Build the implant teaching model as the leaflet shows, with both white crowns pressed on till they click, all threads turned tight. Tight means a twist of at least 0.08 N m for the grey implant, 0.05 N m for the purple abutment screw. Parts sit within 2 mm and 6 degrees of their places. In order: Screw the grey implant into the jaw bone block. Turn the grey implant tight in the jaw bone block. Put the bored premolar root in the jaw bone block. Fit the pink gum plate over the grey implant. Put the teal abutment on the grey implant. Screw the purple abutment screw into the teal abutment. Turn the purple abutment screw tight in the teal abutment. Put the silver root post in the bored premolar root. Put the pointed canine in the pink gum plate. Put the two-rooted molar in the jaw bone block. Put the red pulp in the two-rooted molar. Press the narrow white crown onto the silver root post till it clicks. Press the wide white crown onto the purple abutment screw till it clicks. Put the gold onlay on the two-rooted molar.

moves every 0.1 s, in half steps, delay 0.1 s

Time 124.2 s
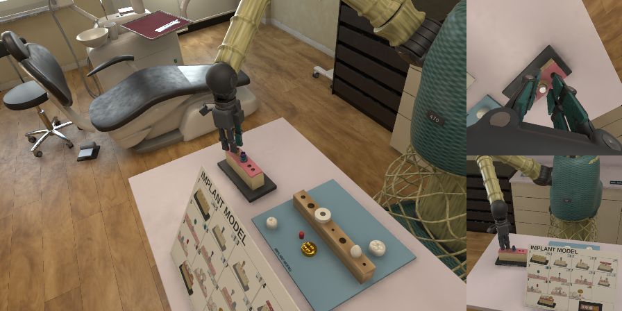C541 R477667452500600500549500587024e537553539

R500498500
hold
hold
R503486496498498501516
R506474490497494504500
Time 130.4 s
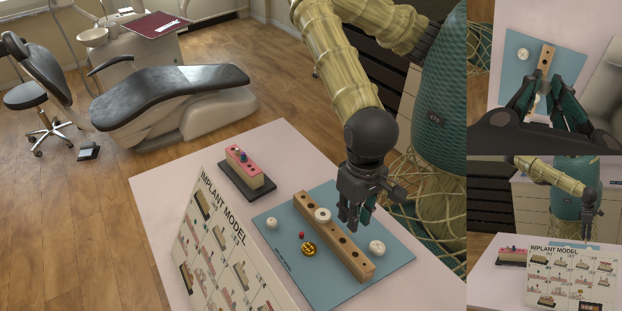C541 R544651366500600499411499454020e533560484

R425498602502498499500e476506601
R425500602e479508602
R425500602503498501500e484510602
R425500602e487514600
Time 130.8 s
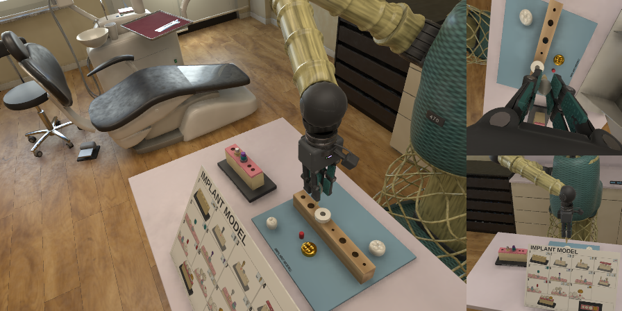C541 R527650388500600499412500453020e528562507

R425500602e492516600
R425498602500498500500e495516598
R425500602e499518597
R425500602503498501500e501522591
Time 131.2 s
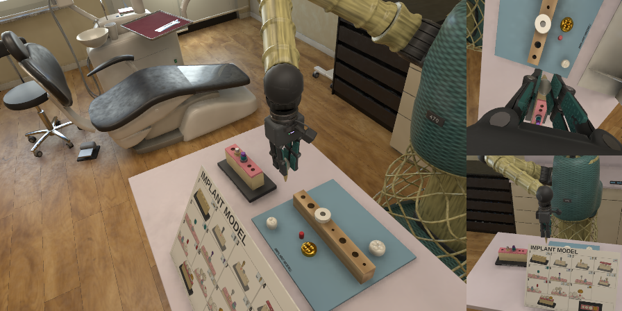C541 R511650411500600499412500452020e527566530

R425500602503498501500e503524588
R424500603e509524585
R425500602502498499500e510524580
R425500602e510526575
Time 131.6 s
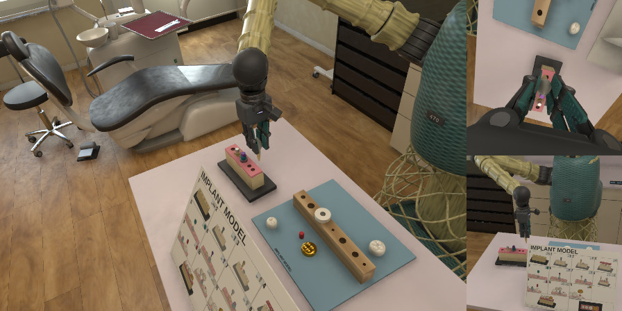C541 R494650434500600500413500451020e528572550

R427502596501498502500e512526570
R440518581501498502500e509528554
R454530561e503526537
R474536533
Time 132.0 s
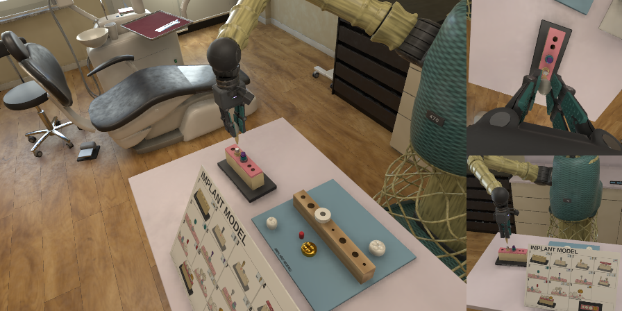C541 R479653454501600499414500450020e530578562

R492534511
R500520500
hold
hold
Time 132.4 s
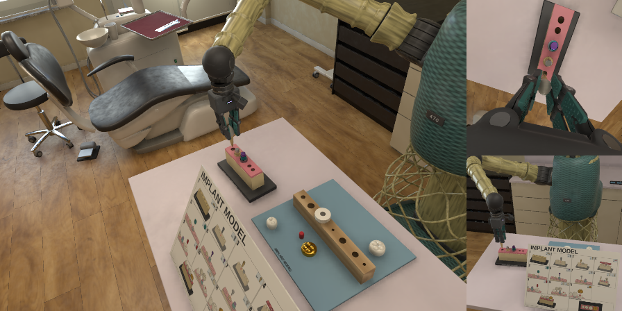C541 R477659457500600500414500450020e530579563

R502500499500498500500
hold
R500504500
R500512500
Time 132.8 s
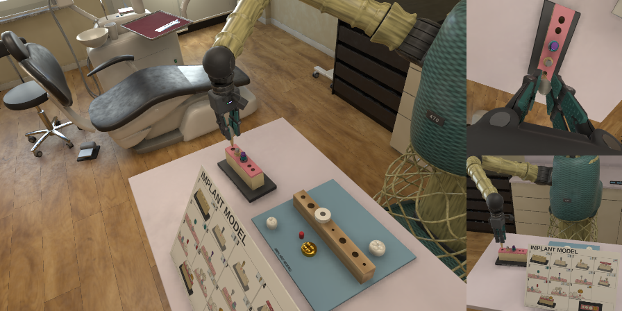C541 R477659457500600500414500449020e530580563

R499522498
R501528497
R502530499
R502530499e494516501
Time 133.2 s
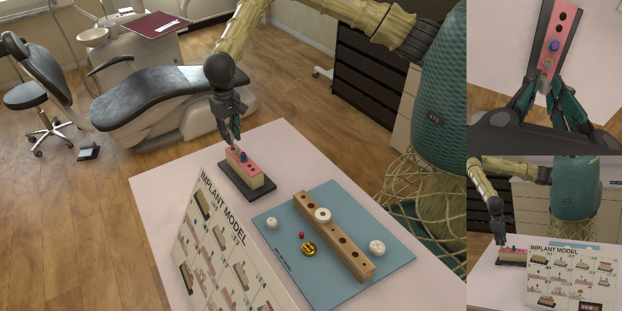C541 R477665457500600500414500449020e529581562

R502530499e494518501
R500530500e494514501
R500528500
R502524499
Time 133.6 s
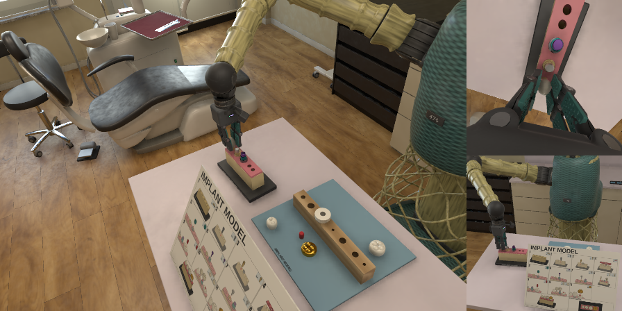C541 R477672457500600500414500449020e527584562

R500516500
R500506500
hold
hold
R500504500500500500511
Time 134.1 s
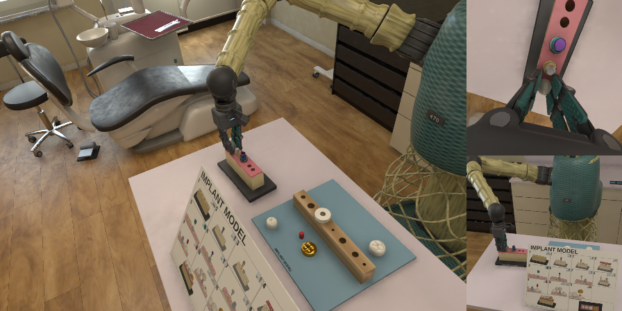C541 R477673457500600500414500449020e527585562

hold
hold
hold
R502492499
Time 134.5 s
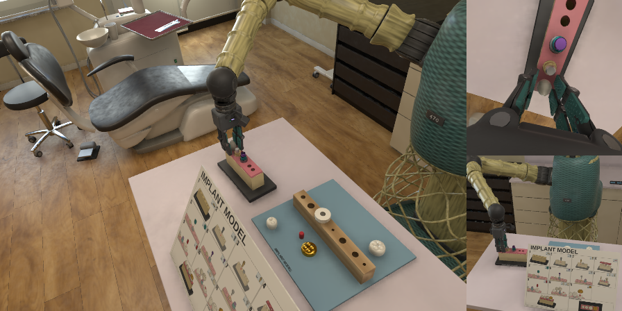C541 R477674457500600500414500449032e527585562

R501482497
R499470498
R500454500
R502452499e509486505
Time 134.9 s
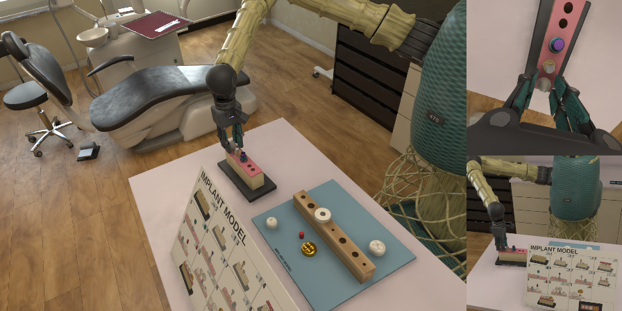C541 R477669457500600500414500449032e528582562

R502464499e505492502
R500482500e503496501
R500492500e500498500
R502498499
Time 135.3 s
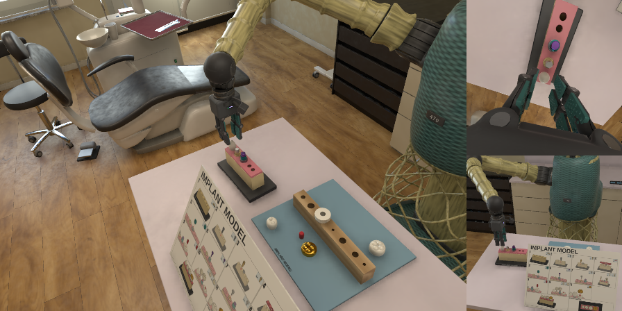C541 R477663457500600500414500449032e529581563

hold
hold
hold
R510500488498500505522
R521502474495502512500
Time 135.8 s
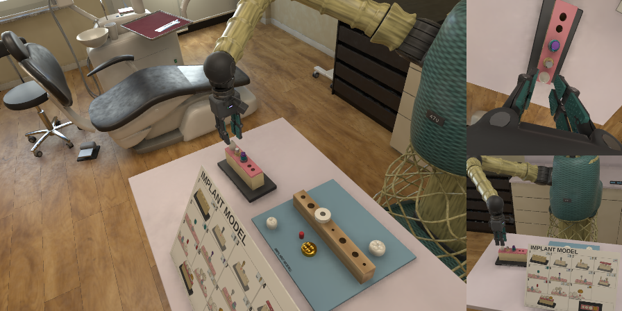C541 R477663457500600500414499449032e529581563

R537502453488502521500
R553504431483502529500e506486499
R567504413479502535500e503482487
R575506405478502536500e500476469
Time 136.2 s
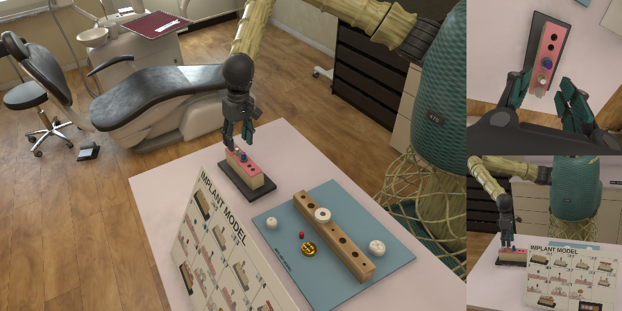C541 R486664445482598490415479452054e530577561

R580508400481500525500e492474448
R582508399484500512500e486478431
R580508400487502502500e482482419
R581510402493500495500e481486411
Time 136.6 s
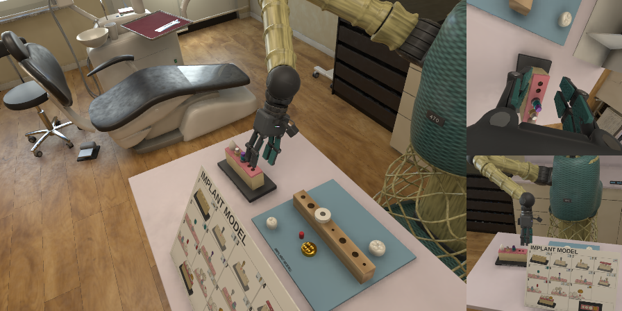C541 R504665423467592478419460456054e527572546

R582510404500500487500e481488398
R582510404507502479500e483490384
R581508402517502471500e486498368
R581510406526502467500e487510361
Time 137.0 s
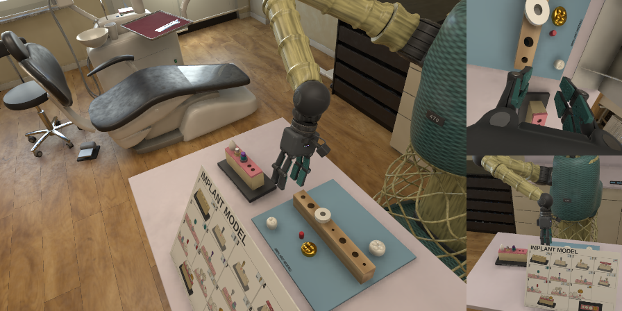C541 R521668402477596482414471457054e524569521

R570510421527500469500e491518377
R554510438521500474500e494522402
R533518463512502483500
R514522484
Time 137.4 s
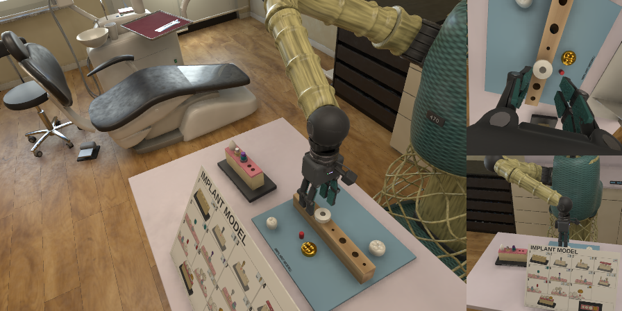C541 R535670386498600499411498455054e523573499

R504516496501500497500
hold
hold
hold
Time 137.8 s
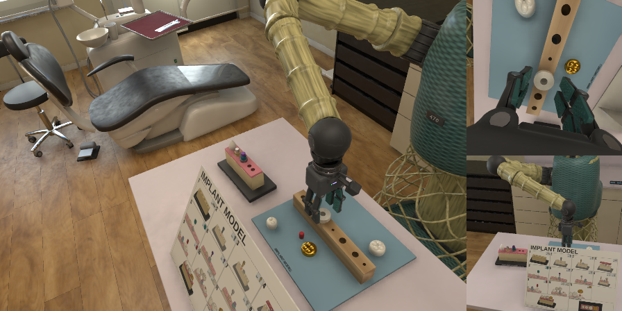C541 R536673385500600500411500455054e522575497

R500510500
R500522500
R502526499
R500522500e494514496
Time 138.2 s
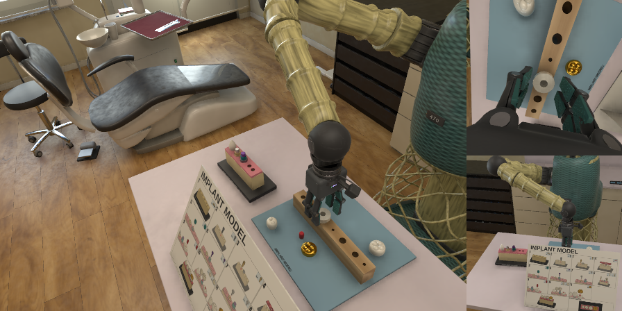C541 R536677385500600500411500455054e522576496

R501514502
hold
hold
R502498499500500500476
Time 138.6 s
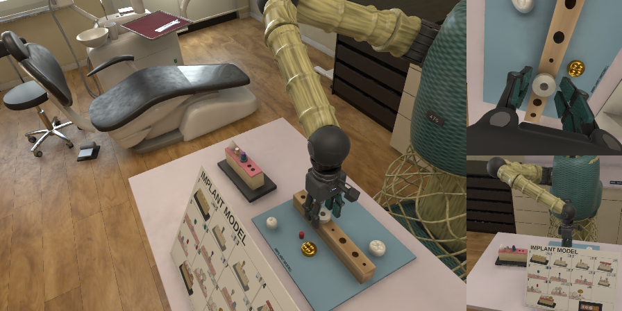C541 R536678385500600500411500455054e521577496

hold
R500500500
hold
hold
hold
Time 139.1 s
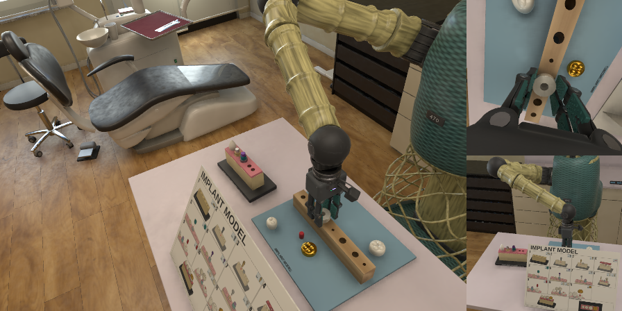C541 R536678385500600500411500455036e521577496

R500490500500500500490
R500478500
R500468500
R500464500e504488509
R499462498e504488509
